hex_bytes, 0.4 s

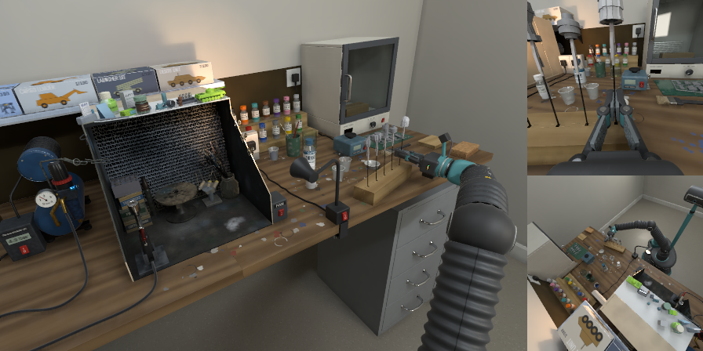R 440 433 928, -66 -7 75, 75 0 66, 0. Camera 520, -4 46 89, 100 8 0

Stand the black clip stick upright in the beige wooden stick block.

7807FA7F7800800800FFF
